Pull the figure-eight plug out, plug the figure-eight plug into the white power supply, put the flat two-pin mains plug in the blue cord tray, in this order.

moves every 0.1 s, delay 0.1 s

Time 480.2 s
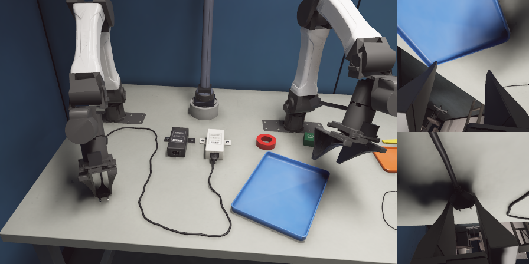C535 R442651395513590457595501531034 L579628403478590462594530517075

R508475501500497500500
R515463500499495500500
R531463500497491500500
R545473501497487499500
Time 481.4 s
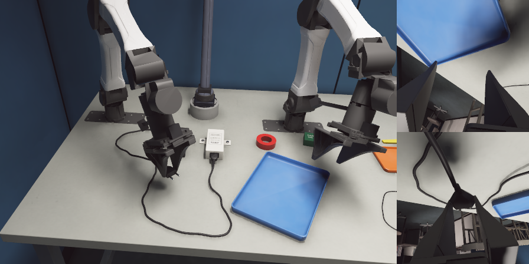C535 R487637399532588464572502569034 L579628403478590462594530517075

R561501505498484499500
R560501507498484499500
R560501507498484498500
R559501505499484499500
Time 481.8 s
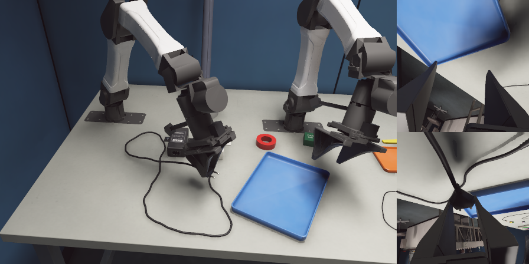C535 R511637400541586469556503583034 L580628403478590462594530517075

R560500504499483499500
R559500504498483499500
R558501506498484499500
R557505506499484499500
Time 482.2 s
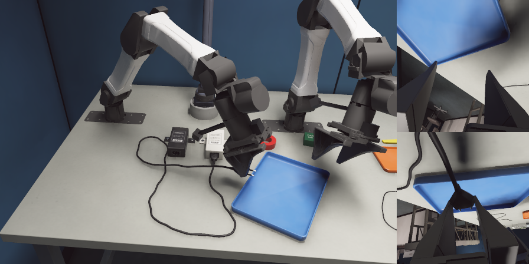C535 R533637402548585477536505593034 L579628403478590462594530517075

R549514506500486500500
R538523506500488501500
R525526506501491501500
R517522503500494500500
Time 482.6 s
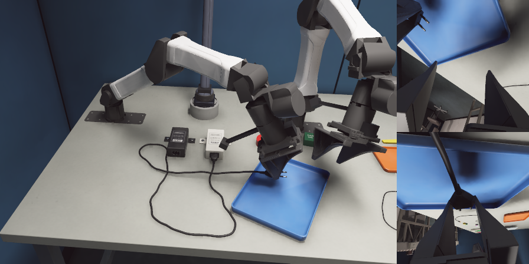C535 R552641404550585486518505598034 L579628403478590462594530517075

R511514501
R507507498
R504510500500499499500
hold
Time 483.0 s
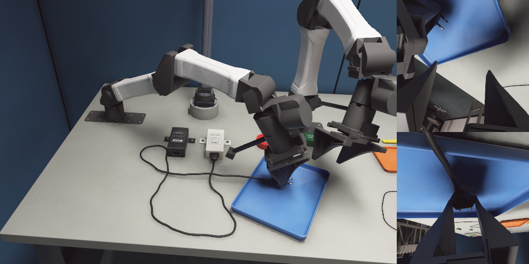C535 R556646404552585488514506599034 L579628403478590462594530517075

hold
hold
R501505502501499500518
hold
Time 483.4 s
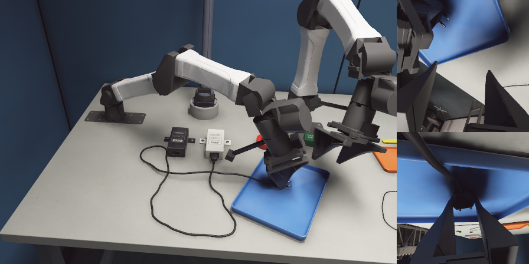C535 R556648404551585488514505599034 L579628403478590462594530517075

R502505503
hold
hold
R499500502
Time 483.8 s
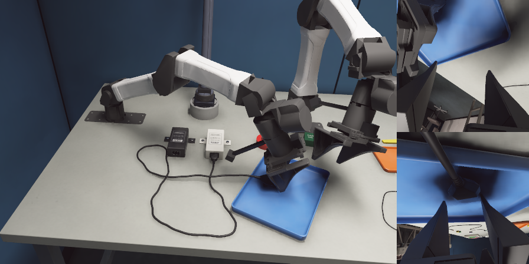C535 R556648404551585489514505599052 L579628403478590462594530517075

R497495503
R492484505
R484468506
R480455506
R478449505
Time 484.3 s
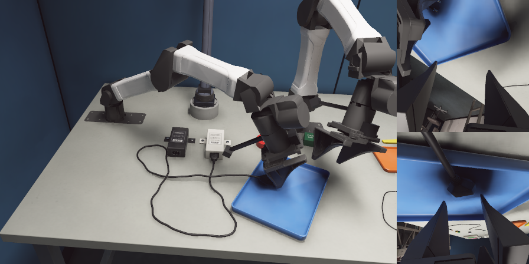C535 R552644405550586490513504599052 L579628403478590462594530517075

R481457504
R485472504
R491486503500500501500
R495494502
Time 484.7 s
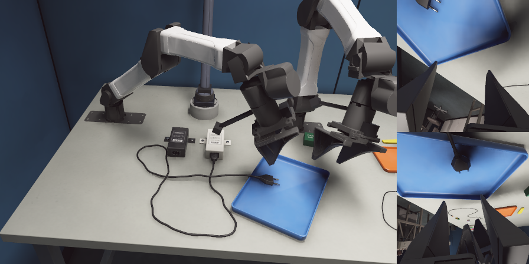C535 R546628407552585489513505599052 L579628403478590462594530517075

hold
hold
hold
hold
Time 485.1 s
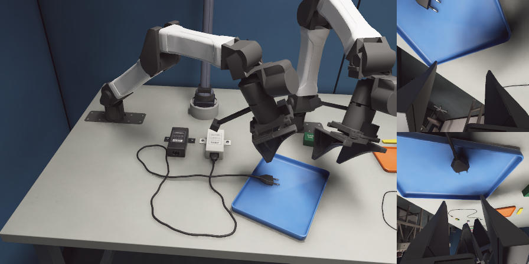C535 R545628407550586490513504599052 L579628403478590462594530517075

hold
hold
hold
hold
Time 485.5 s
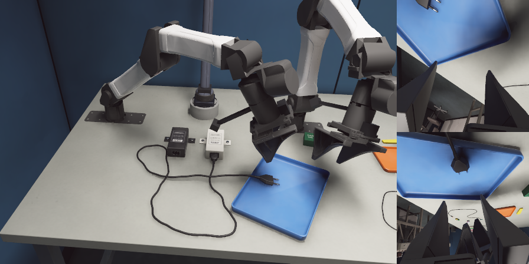C535 R545628407550586490513504599052 L579628403478590462594530517075

hold
hold
hold
hold
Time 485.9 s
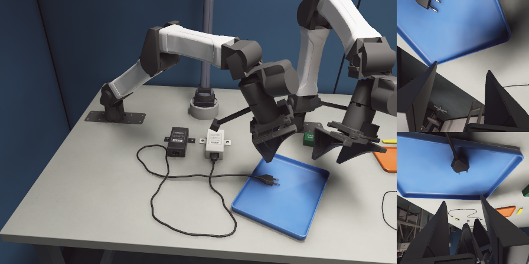C535 R545628407550586490513504599052 L579628403478590462594530517075

done
